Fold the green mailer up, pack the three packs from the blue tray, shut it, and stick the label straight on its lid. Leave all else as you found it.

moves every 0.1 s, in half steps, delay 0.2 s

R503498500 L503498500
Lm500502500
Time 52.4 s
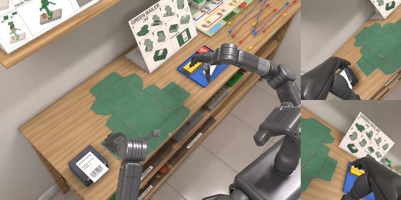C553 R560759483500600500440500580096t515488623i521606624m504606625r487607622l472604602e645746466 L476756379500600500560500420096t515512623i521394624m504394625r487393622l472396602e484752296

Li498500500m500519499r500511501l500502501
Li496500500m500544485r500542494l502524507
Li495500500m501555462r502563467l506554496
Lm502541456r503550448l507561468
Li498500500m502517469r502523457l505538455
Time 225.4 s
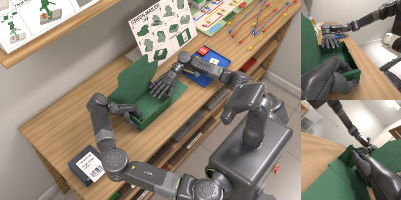C553 R517803482458580458460442429030t556604574i527643597m504654602r483645597l460622585e612780487 L488791432545580461430504429004t517463624i521443624m505444624r488441621l472440609e472750364

R502498499l501494506 Lt500489496r500501500
R503474500i503498503l502494507e506480511 L504536492t500489496i500503499m500501500
R507446505507504487500e518462522 Lt500489496
R513424513514512479500i501500500l501496504e528446529 Lt499490497
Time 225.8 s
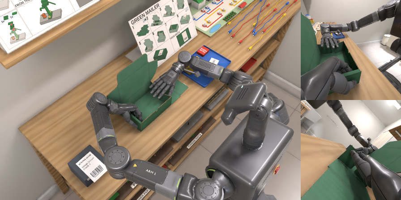C553 R518800481460582459458443429029t556604574i529641600m504654602r483645597l460618590e612779488 L488791432545580459429504430005t517463624i521443624m504444624r488441621l472440609e473750365

R529424523517516473500i498502497l500502498e538442528
R542434533517518473500l500504496e545442523
R553448540518518475500i498502497e546446519
R557454541518518475500l500502498e545448515
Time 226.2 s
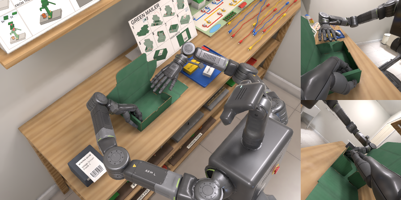C553 R525787487471591472442460429029t556604574i528643598m504654602r483645597l460620589e619768493 L488791432544580459429504430006t518464624i521443624m504443625r488441621l472440609e472750365

R558458543515518475500e543452512
R554462541514516476500
R535478528510510484500l500500499
hold
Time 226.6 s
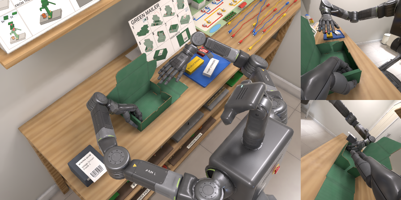C553 R536780494482597484430476433030t556604574i527643597m504654602r483645597l460621588e627759495 L488791432544580459429504430006t518464624i521443624m504443625r488441621l472440609e473750365

hold
Rl499503496
hold
hold
hold
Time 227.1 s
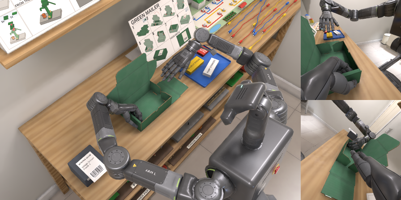C553 R538779496485598486428479433030t556604574i527643597m504654602r483645597l460620589e629758495 L488791432544580459429504430006t518464624i521443624m504443625r488441621l472440609e473750365

R497500503
R495500504
hold
hold
hold
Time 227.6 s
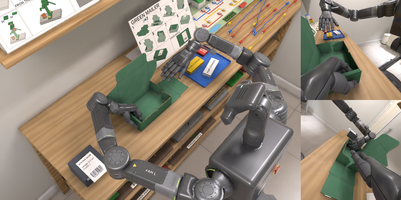C553 R537779496484598486428479433030t556604574i527643597m504654602r483645597l460620588e628758495 L488791432544580459429504430006t518464624i521443624m504443625r488441621l472440609e473750365

L505534491483498485500
L505536491482496484500
hold
R497502500 Lt499490497
L505536491481498487500
hold
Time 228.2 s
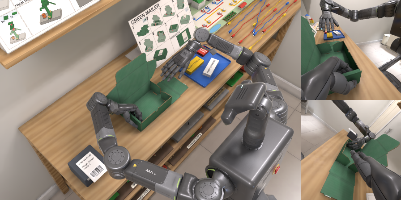C553 R537779496484598486429479433030t556604574i527643597m504654602r483645597l460620588e628758495 L488791432545580459429504430006t517464624i521444624m504444625r488441621l472440609e473750366

hold
hold
L505536491481496482500
L505538491
hold
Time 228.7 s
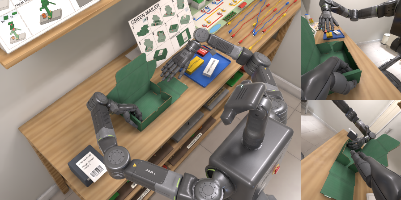C553 R537779496484598486429479433030t556604574i527643597m504654602r483645597l460621588e628758495 L488791432544580459429503430006t517464624i521443624m504444625r488441621l472440609e473750366

hold
hold
Rl500502497 L505540491479496484500
L505540491478496482500
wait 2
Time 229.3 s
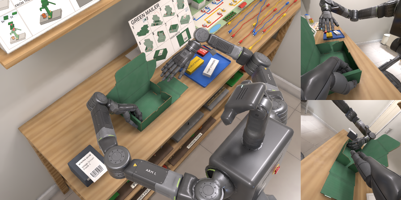C553 R537779496484598486428479433030t556604574i527643597m504654602r483645597l460621588e628758495 L488791432544579459429503430006t518464624i521444624m504444625r488441621l472440609e473750366

hold
hold
L505542491478496479500
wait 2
L504544489478496482500
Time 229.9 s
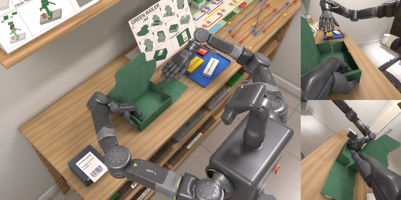C553 R537779496484598486429479433030t556604574i527643597m504654602r483645597l461621588e628758495 L488791432545579458429504430006t517464624i521444624m504444625r488441621l472440609e473751367

hold
hold
L505524491488496492500t499486495i500504499m500502499r500501500
L504506492498496501500t501475489i500510496m501505497r500502499l501500500
L504502492497496500500t502467483i499515493m501507496r500503499
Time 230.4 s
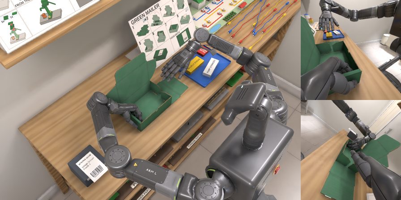C553 R537779496484598486428479433030t556604574i527643597m504654602r483645597l461621588e628758495 L488792432543580459428503430005t518464624i521444624m504444625r488441621l471440609e473750366

Lr500503499
Li499517493m500509496
hold
hold
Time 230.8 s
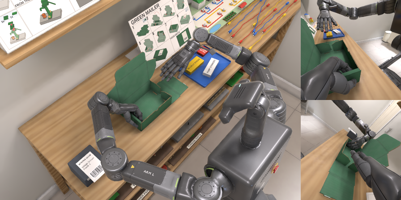C553 R537779497485598486428479433030t556604574i527643597m504654602r483645597l461621588e628758496 L488792432542582460429502430003t517461623i520443624m505443624r488443620l472441609e471750363

hold
L501508494t502472487i499515494
L501514494t501478490i499512495m500507497r500501500
L501518494495498494500t500482493i499510496m500505498
L501522494491498489500t500485494i499508497
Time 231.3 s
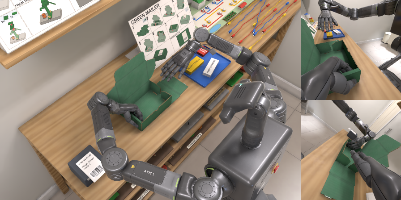C553 R537779496484598486428479433030t556604574i527643597m504654602r483645597l461621588e628758495 L488792432542581460429502429004t518461623i522443625m504443624r488443620l472441609e472750363

L502526493486498486500t500486495i499507497m501504498
L501530492483498485500t499487495i499506498m501503499e513518523
L501532492483496485500t499488496i499505498m500502499l501499500
Lt499488496
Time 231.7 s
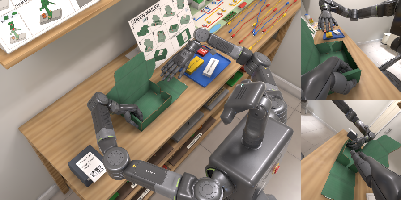C553 R537779496484598486429479433030t556604574i527643597m504654602r483645597l461621588e628758495 L488792432544580459429503430005t517463624i521443625m504444624r487444621l472441609e473750366

Lt499489496r500499500
Li500504499
Lt499490497l500499500
Rl500499500
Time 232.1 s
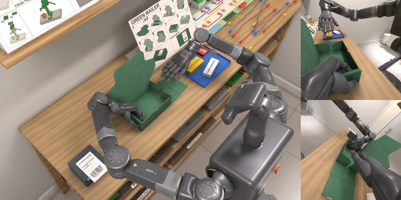C553 R537779496484598486429479433030t556604574i527643597m504654602r483645597l461621588e628758495 L488792432544580459429503430005t517463624i520443625m504444624r487443621l472440609e473750365

hold
Rl499502497
Rl499504495 L500534490
L500534490482498484500
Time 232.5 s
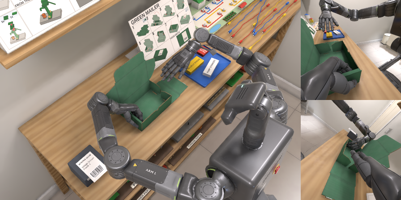C553 R537779496484598486428479433030t556604574i527643597m504654602r483645597l461619590e628758495 L488792432544580459429503430005t517463624i520443625m504444624r487443621l472439609e473750365

Lm501501500
hold
hold
hold
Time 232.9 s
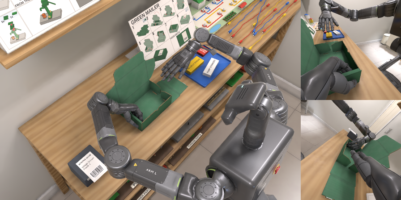C553 R537779496484598486429479433030t556604574i527643597m504654602r483645597l460620589e628758495 L488792432544580459429503430005t517463624i520443625m504443625r487443621l472439609e473750366

L501536489479496484500
hold
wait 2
L501538489481496482500
L501538489479496481500
